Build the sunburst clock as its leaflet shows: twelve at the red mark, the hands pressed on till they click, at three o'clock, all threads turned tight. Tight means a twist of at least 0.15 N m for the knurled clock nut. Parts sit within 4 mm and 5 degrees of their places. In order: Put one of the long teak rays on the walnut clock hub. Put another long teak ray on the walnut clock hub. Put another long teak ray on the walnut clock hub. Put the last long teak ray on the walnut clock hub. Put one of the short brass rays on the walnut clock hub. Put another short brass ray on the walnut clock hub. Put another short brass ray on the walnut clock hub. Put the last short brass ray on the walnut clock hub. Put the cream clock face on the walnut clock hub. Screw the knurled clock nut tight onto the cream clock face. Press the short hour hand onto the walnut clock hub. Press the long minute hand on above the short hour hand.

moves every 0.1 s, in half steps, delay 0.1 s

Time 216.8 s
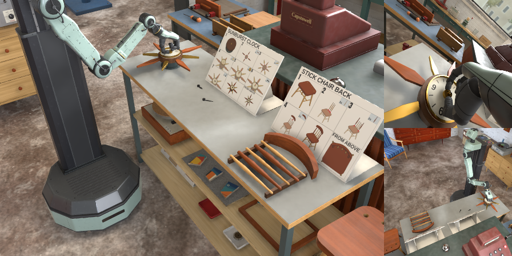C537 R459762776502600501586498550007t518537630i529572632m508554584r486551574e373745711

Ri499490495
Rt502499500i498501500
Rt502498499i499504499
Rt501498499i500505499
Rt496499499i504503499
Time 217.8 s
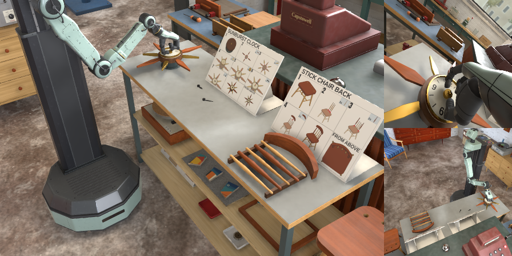C537 R459763776502600501586498550010t511535629i536574630m508554584r486551574e373745711

Rt507512497i494489496
Rt508509497i494491496
Rt508508497
Rt509508497
Rt509508496i495492495
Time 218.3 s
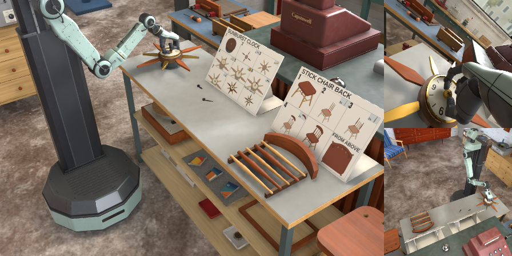C537 R459763776502600501586498550004t513539630i534570631m508554584r486551574e373745711

Rt509509496i494492495
Rt510509495i494492495
Rt509510495i495491495
Rt509511495i497491495
hold
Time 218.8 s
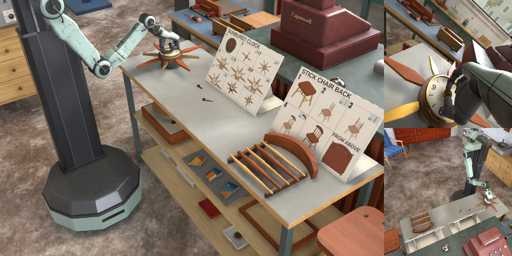C537 R459763776502600501586498550008t520536630i526573631m508554584r486551574e373745711

Rt503500499i498501499
Rt502498499i499504499
Rt501498499i499505499
Rt498498500i502503500
Rt492500500i507500500
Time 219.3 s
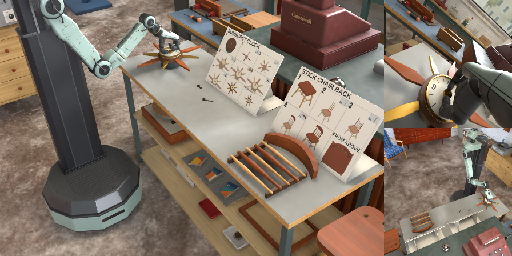C537 R459763776502600501586498550013t524534629i524577630m508554584r486551574e373745711

R500500500t488502500i512497500
Rt487503500i512495500
Rt492505500i506494500
Rt500508499i499492499
Rt506511497i494489496
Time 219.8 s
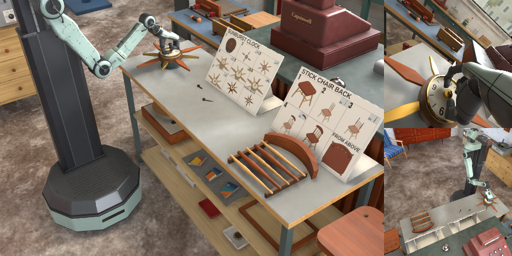C537 R459763776502600501586498550008t510536629i537573631m508554584r486551574e373745711

Rt508512497i494489496
Rt508508497i495492496
Rt509508497
Rt510508496i495492495
Rt510508496i495492495
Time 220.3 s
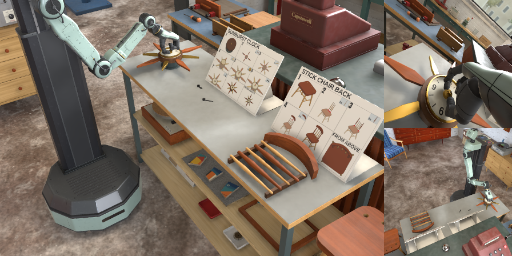C537 R459763776502600501586498550004t512539630i534570631m508554584r486551574e373745711

Rt510509496i494492495
Rt510510495i494492495
Rt509510495i495491495
Rt508511495
hold
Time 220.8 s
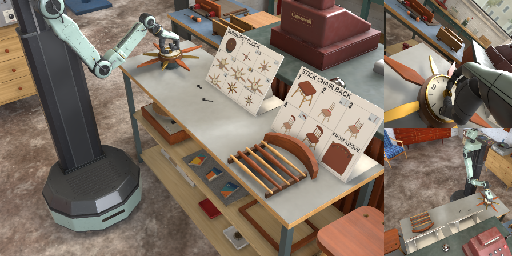C537 R459763776502600501586498550008t521536630i526573632m508554584r486551574e373745711

Rt502499499i499502499
Rt501498499i499505499
Rt500498499i500505499
Rt495499500i505502500
Rt489501500i510499500
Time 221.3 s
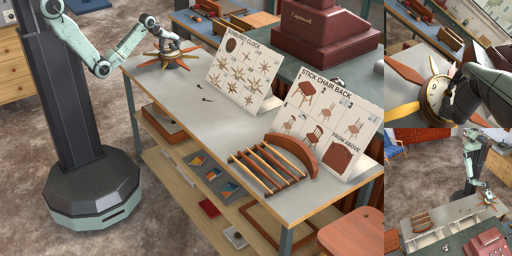C537 R459763776502600501586498550013t524534629i524577630m508554584r486551574e373745711

Rt486502500i512496500
Rt490504500i509495500
Rt497507499i502493499
Rt504510498i496490497
Rt507512497i494488496
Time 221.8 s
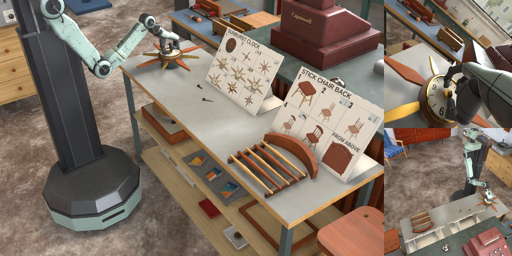C537 R459763776502600501586498550007t510537629i537572631m508554584r486551574e373745711

Rt508509498i495492497
Rt509508497
Ri495492495
Rt510508496i495492495
Rt510509496i495492495
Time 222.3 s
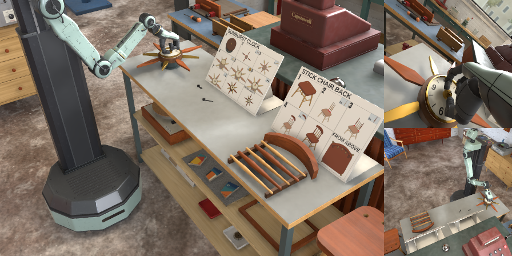C537 R459762776502600501586498550005t513538630i533570631m508554584r486551574e373745711

Rt510509495i494492495
Rt509510495
Rt508511495i496491495
Rt507511495
Rt502499499i498501499
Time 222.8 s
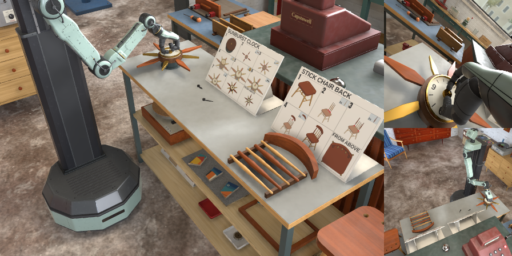C537 R459763776502600501586498550008t522536630i524573631m508554584r486551574e373745711

Rt502498499i500504499
Rt501498499i500505499
Rt497499500i503503500
Rt491500500i508500500
Rt487502500i512496500
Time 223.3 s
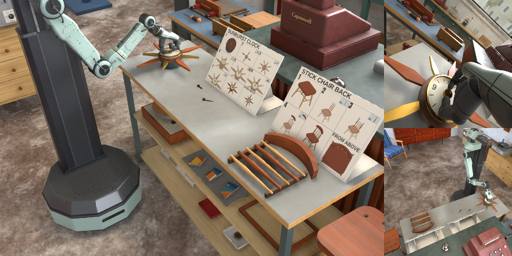C537 R459763776502600501586498550013t524534629i524578630m508554584r486551574e373745711

Rt487503500i511495500
Rt494505500i505494500
Rt501509499i498491498
Rt507512497i494489496
Rt509509498i494491496
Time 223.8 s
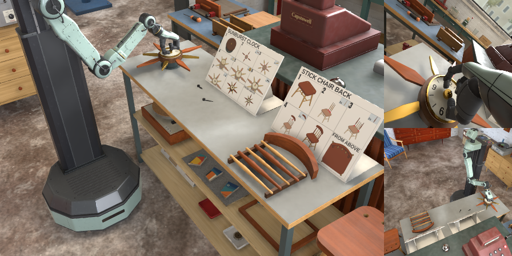C537 R459763776502600500586498550003t510539629i536569630m508554584r486551574e373745711

hold
Rt509508497
Rt509508496i495492495
Rt509509496i494492495
Rt510509495i494492495
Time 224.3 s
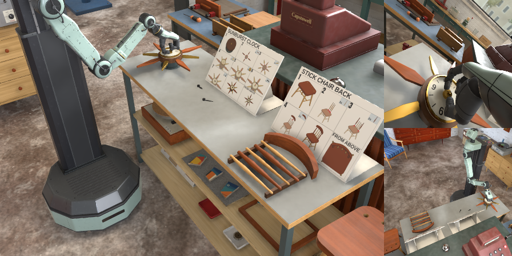C537 R459763776502600501586498550006t515538630i532571631m508554584r486551574e373745711

Rt509510495i495491495
R500502500t509510495i497491495
Rt507511495
Rt503500499i498500499
Rt502499499i499503499
